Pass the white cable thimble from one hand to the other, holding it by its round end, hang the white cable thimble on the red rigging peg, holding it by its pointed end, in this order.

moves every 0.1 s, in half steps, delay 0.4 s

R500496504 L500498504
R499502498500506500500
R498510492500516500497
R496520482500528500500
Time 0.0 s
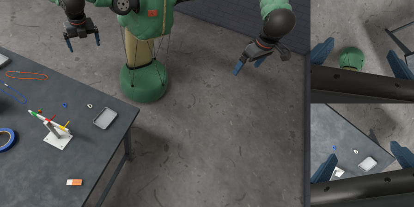C557 R437658421500600500589500545110e348614510 L612639386500600500411500455110e639603510

R494530474498540501490
R493538468498550501500 L502496504
R492540466500554500491
R490542465500554500500
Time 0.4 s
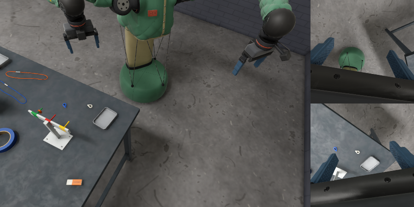C557 R437661419500600501594500535107e349613510 L611640387500600500411500455110e639603510

R490540465498552501490
R491542464498554501500e525478470
R492544466497556499490e528480466
R492542466497554499500e526484463
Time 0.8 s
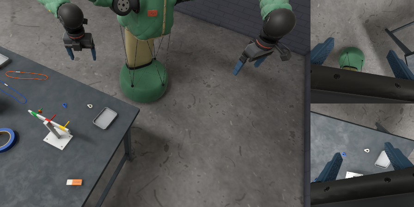C557 R435669412500600501600500502088e351610508 L612639387500600500411500455110e639603510

R491542469500554500490e525486461
R491544469500554500500
R492544466498554501491
R493544468497554499500
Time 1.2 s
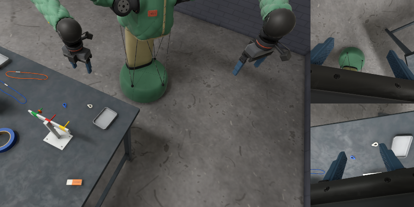C557 R433679404500600500593500463068e356605504 L612640387500600500411500455110e639603510

R492544470497554499490
R490544471500554500500e533492453
R492546470500554500500e535492449
R494548474498552501500e533496448
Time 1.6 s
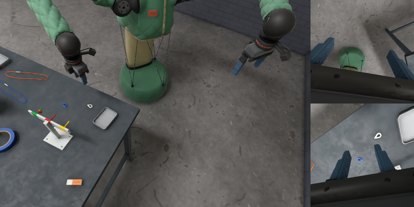C557 R431690395500600500567500426049e362601497 L612640386500600500411500455110e639603510

R494550474498554501500e533498448
R494548478498552501500e533500450
R497546484499550498500e531504454
R497536490499540498500e525504461
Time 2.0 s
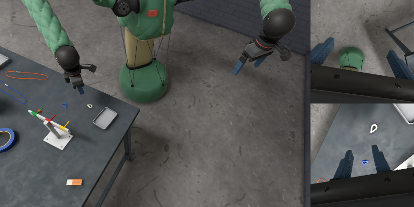C557 R429701389500600501533501406039e368598490 L612639387500600500411500455110e639603510

R498526496498528501500e519506466
R501512502498516501500e514506473
hold
hold
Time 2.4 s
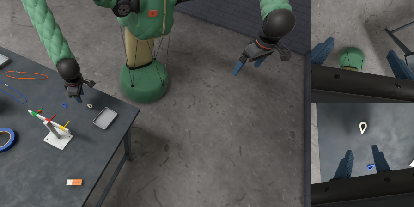C557 R428710385500600501501501400039e372597485 L612640386500600500411500455110e639603510

hold
hold
hold
hold
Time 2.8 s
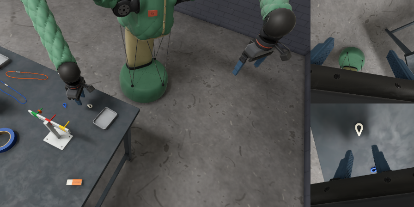C557 R428713384500600500491500400039e374596482 L612639387500600500411500455110e640603510

R500494504
R501492506
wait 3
R501516502500500500473
R501534502
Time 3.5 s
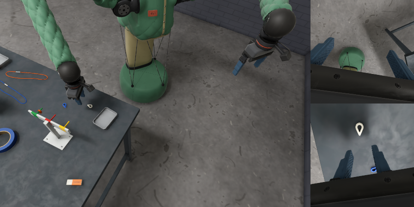C557 R428713385500600500491500400039e374596483 L612639387500600500411500455110e639603510

R501542502
R503538501
R505530502
R508522503
R517510503
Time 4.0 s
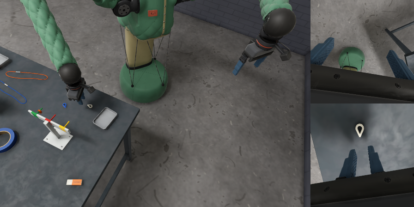C557 R428717385500600500491500400013e374598481 L612639387500600500411500455110e639603510

R525502501
R530496501
R530496503e525502470
R538496510
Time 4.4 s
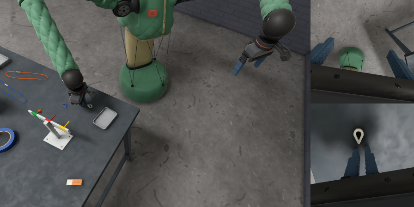C557 R430725384500600500491500400012e375601477 L612639387500600500411500455110e640603510

R547496519
R555496526
R556494528 L497498504
R562496527 L481504503500508500500
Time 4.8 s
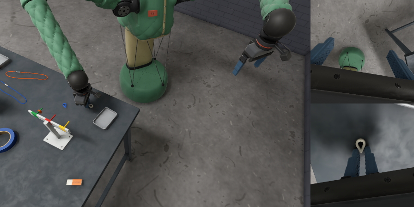C557 R436725384500600500491500400012e379599474 L612640386500600500411500455110e639603510

R563496520e545492465 L463514502500518500500
R566496508e550494457 L436524500500530500500
R565496497e552500452 L415532499500538500491
R563496487e551506450 L403538498498542501500
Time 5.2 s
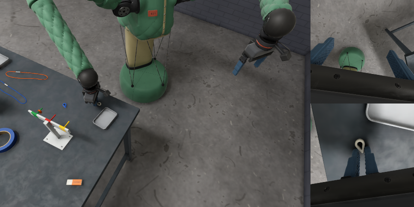C557 R446725388500600500491500400012e383597472 L611639387500600500411500455110e639603510

R562496481 L402540499498544501484
R564496480 L401538502500546500500e458528456
R562496481 L402540499500546500492e453530454
R556496482e533526455 L402540499501546502500e452534452
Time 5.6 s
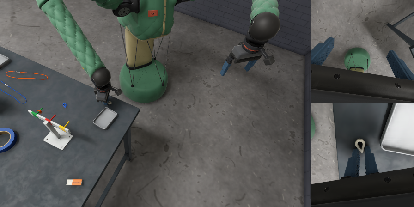C557 R459725390499600500491500400012e392593467 L599645386500600500404500473109e637604507

R550496484e514540455 L400542500501546502492e451536450
R537496489e513534463 L400540500498544501500e449538451
R523496493499500498510 L400542500498544501492e448540452
R509494500 L402544501500546500500e440542451
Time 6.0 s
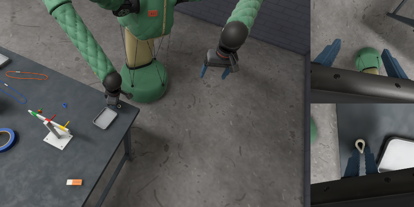C557 R472725385499600500491500400012e402593459 L578654385501600500400501507085e631608501

R495490503500500500512 L402544499500546500492e439546452
R488476503 L400546500501546502500e436548451
R485456501501504497500 L403544498499546503491e436546456
R474432493507516492500 L404548500498546501500e431548456
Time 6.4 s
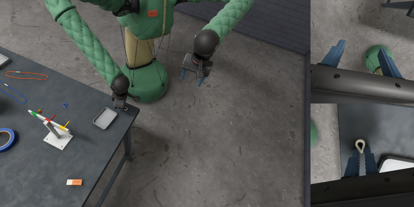C557 R480725382500600500491500400012e404597454 L556663384500600500408500539069e622613494

R459416484515528486500 L404550500500546500492e425552457
R446412475519534484500 L404550500500544500500e423552457
R439416472522536485503 L408552498498544501494e425554461
R437414466524536486500 L408556498498546501500e422558465
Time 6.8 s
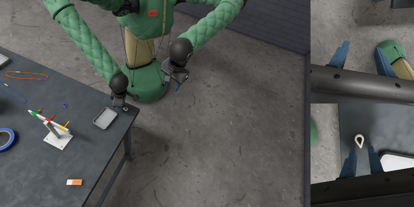C557 R479721382501600501490501401024e401596457 L535674383500600500426499568052e611619486

R434418466527536487500 L412560498500546500500e419562466
R431418463528536489500 L413562500500546500500e417564467
R431422463526534489500 L420566501498544501500e423564471
R436428465527532491500 L431568500498542501500e431564478
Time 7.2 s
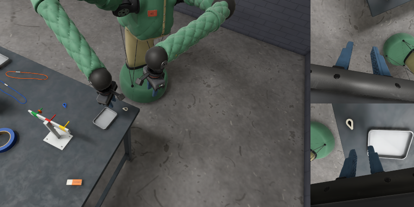C557 R468704377513598512468515406024e389600464 L515685383500600500453500588038e598627479

R439432467526530494500 L443570501498540501500e433566477
R455448476521522497500 L467558501500530500500e450556484
R470464484514514497500 L484542503500520500500
R486480494 L497518504498510501500
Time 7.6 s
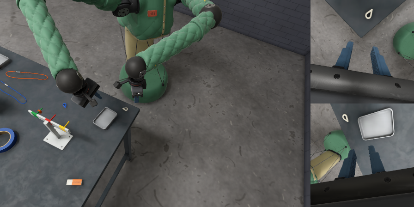C557 R453687368527593525448536423027e383603466 L496699382500600501485499599038e585637474

R496490502502502499500
hold
hold
R499498503
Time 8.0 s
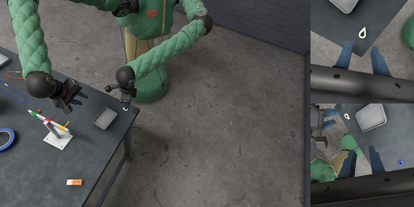C557 R443677362536587534438549439027e384605464 L488712381500600501508499600038e578645471

L501498502
L502496504
R502496504 L503494505
R502496504
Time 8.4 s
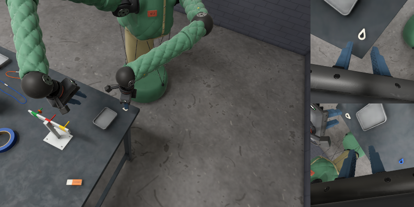C557 R442676362537586535438550440027e384605464 L487713382500600500509500600038e578646471

hold
hold
L498516501500504500490
L496536497500510500500
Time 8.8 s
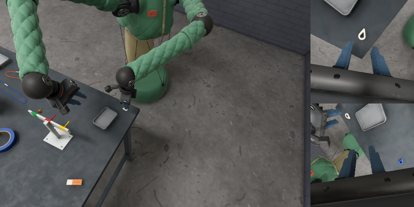C557 R442676362536586535438550440027e384605463 L488713382500600500509500600038e579646471

L495546498500512500500
L497544499500510500500e475538494
R502496504 L501534502
L502522504
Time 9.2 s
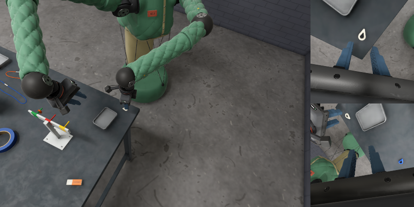C557 R442676362536586535438550440027e384605463 L487715381500600500511500599028e578646471

L502510504
hold
hold
L501498502498500501472
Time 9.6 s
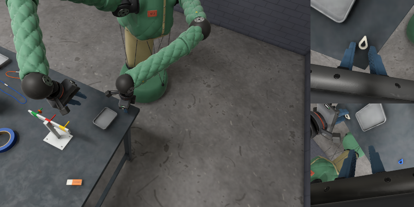C557 R442676362536586535438550440027e384605463 L487724381500600501517499599028e577652470

hold
L502498504500500500500
hold
hold
hold
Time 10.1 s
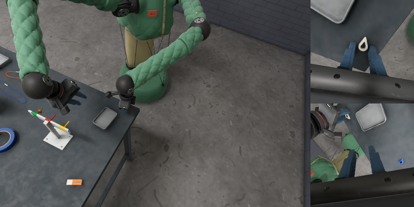C557 R442676362536586535438550440027e384605463 L487725381500600500517500599027e577653470

L499482503498502501500
L498464501495504504500
L492446497486510513500
L483438493477518522500e528492502
L472432485468524527500e533494504
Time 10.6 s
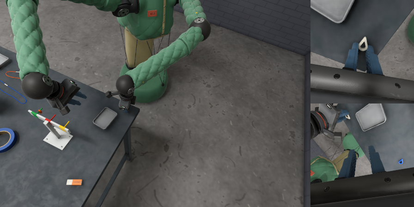C557 R442676362536586535438550440027e384605463 L487725381500600500517500599017e577653470

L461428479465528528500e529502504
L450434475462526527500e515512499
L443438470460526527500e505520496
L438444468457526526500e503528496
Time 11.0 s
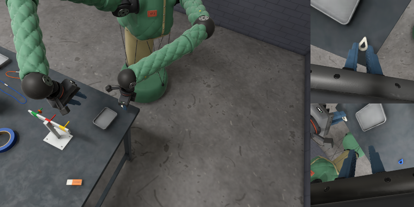C557 R442676362536586535438550440027e384605463 L485716380491599492524510597017e583649471

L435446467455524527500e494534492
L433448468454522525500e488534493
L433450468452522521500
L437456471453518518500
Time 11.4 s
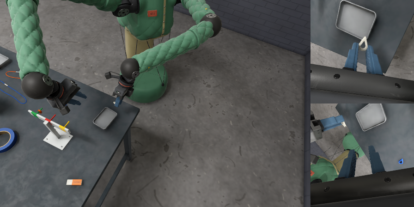C557 R442676362536586535438550440027e384605463 L475703374469590470537541584017e590647472

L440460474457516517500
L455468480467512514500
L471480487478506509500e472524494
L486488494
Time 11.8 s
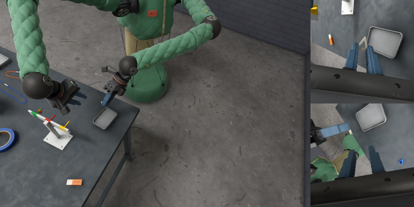C557 R442676362536586535438550440027e384605463 L461692366449570451540570559017e590650471

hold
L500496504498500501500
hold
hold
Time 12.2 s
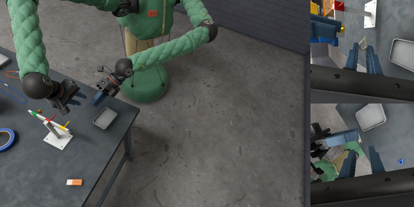C557 R442676362536586535438550440027e384605463 L451686361438552441537586536017e587654470

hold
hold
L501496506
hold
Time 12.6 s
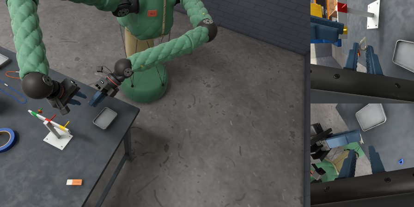C557 R442676362536586535438550440027e384605463 L450686361437550440536587534017e587654470

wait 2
R504502507497496499500
R506512513493492495500
R508522516491490491500
R509528518490488489500
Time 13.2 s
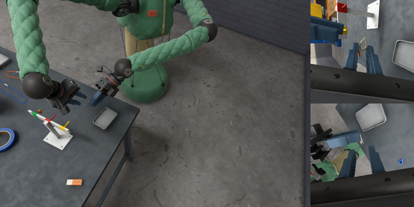C557 R442676362536586535438550440027e384605463 L450686361438550440536587534017e587654470

R513528518493490495500 L500496504
R514524515496496497500
R513520514
R510514511
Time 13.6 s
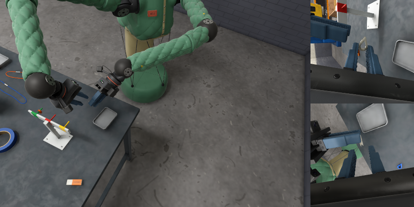C557 R443680364538586533444550434027e381607464 L450686361438550440536587534017e587654470

R506506508
hold
L502496504
R500496504500500500473
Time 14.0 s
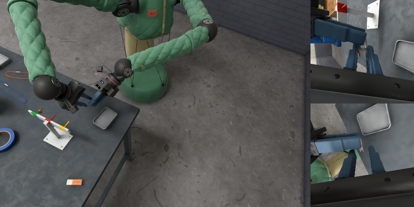C557 R446686366539586532447550431027e378610465 L450686361438550440536587534017e587654470

hold
hold
hold
hold
hold
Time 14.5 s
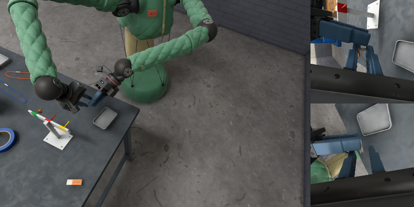C557 R446687366539586532447550431023e378611465 L450686361438550440536587534017e587654470

hold
hold
hold
hold
R502494504
hold
hold
R500494504
hold
L500496504500500500521
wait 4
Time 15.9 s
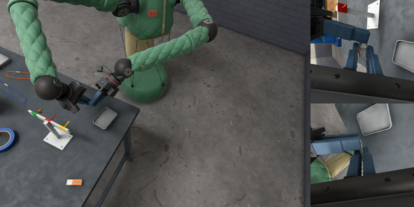C557 R446687367539586532447550431005e378611465 L450686361437550440536587534017e587654470

hold
L503496505
L514488515
L529476528500500500515
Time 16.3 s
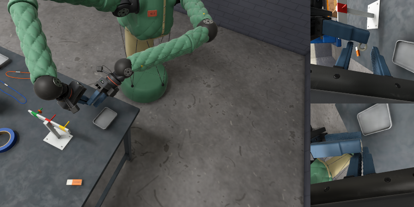C557 R446687367539586532447550431005e377611465 L450686361437550440536587535038e587654470

L552462542
R502492504498500501500 L569456549500500500540e565480515
R493482499495500503500 L580456550500500500540e575474521
R478470495491496504500 L577460547500500500536
R447472501479492508500 L561470537
